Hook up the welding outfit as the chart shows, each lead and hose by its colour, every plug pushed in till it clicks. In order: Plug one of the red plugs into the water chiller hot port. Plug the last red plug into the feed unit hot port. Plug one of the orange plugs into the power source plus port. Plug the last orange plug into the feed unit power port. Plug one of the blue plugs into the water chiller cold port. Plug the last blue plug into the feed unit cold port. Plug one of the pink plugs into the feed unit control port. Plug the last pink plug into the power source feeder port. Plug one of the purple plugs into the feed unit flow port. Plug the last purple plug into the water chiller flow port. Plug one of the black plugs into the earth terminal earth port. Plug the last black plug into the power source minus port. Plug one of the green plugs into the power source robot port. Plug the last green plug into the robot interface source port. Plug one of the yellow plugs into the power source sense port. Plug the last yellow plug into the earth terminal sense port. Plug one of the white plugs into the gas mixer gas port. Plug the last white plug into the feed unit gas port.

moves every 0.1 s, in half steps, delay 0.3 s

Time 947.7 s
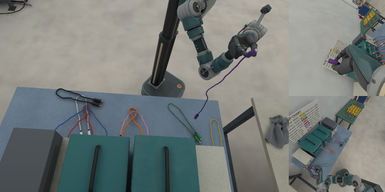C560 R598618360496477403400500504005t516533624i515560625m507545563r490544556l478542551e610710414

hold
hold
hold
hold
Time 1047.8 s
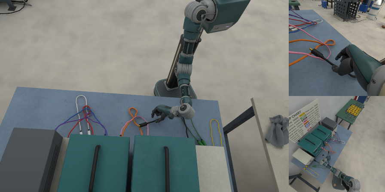C560 R537771361460587471441500581012t515528624i515566626m506544575r490540566l479539560e583739435

R494512498
R498506500
hold
hold
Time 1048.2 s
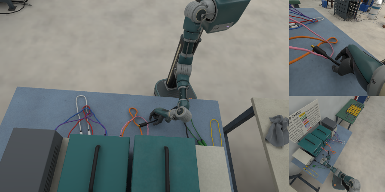C560 R535775359460587471441500581012t515528624i515566626m506544575r490540566l479539560e582739434

Rt500502500i500496500
Rt500504500i500494500
Rt500504500i500494500
Rt500504500i501494500
Rt500504500i501494500
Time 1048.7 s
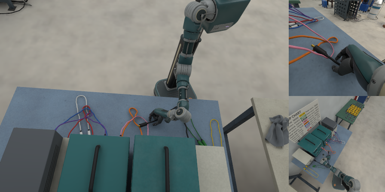C560 R534776359460587471441500581010t515529624i515564626m506544575r490540566l479539560e582739433

Rt500504500i501493499
Rt500504500i501494499
Rt500504500i500495499
Rt500504500i500496499
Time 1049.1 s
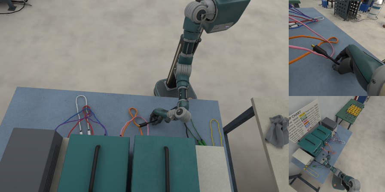C560 R534776359460587471441500581002t515534624i516557626m506544575r490540566l479539560e582739433

Rt500504500i500496499
Rt500505500
Rt500506500
Ri500499500
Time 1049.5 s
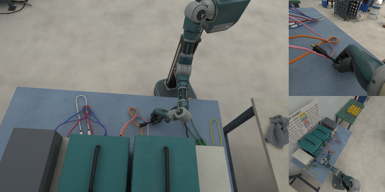C560 R534776359460587471441500581000t515538624i517551625m506544575r490540566l479539560e582739433

Rt502515494i502486495m500500498r500501499l500500499
Rt504528487i506471487m500500497r500500497l501500497
Rt506537480i508463479m500500497
Rm500500497r500500497l501500497
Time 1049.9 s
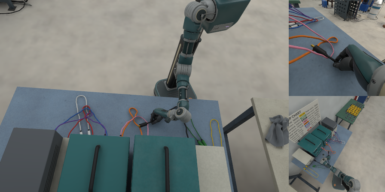C560 R534776359460587471441500581000t514540626i516554626m506544574r490540566l479539560e582739433

Rt505535481i507467480m500500497r500500497
R500494504m500500497r500500497l500500498
R500486506498502502500m500500497r500500497l500500498
R498476510m500500497r500500497l500501498
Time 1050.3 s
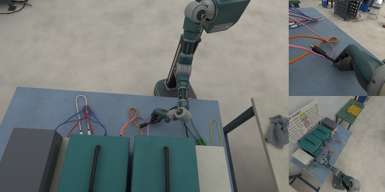C560 R534776359460587471441500581000t514542624i517549625m506544570r490540562l479539556e582739433

R498466512m500500497l500501498
R496460514500500502500m500500497r500501498l500501498
R498458512498498504500m500500497l500501498
R502454514498498504500m500501498
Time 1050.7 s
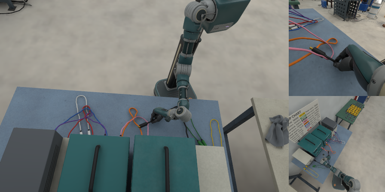C560 R534773359459586470442500581000t514542624i517550625m506544567r491540559l479540554e582739434

R506448516496498504500r499501499l500501499e490504510
R508444516496498506500
R508444516496496508500r499501499
R508446514496496506500r500502499
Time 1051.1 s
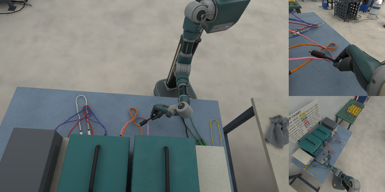C560 R533765362458585469441500581000t514542624i517550625m507544563r491541557l479541552e581740436

R508452514496498506500
R506464510
R504482506
hold
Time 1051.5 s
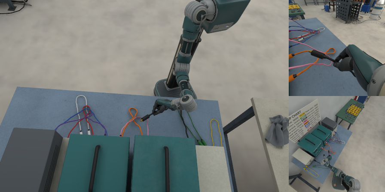C560 R535752365455582465439500579000t514542624i517550625m506545563r490543556l478542551e579741438

hold
hold
hold
R520498508500492500500
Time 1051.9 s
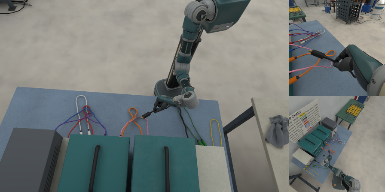C560 R535749365454582465439500579000t514542624i517550625m506545563r490543556l478542551e579741438

R540498513500482500500
R556498517500476500500
R564500517500472498500
R562504515502468498500
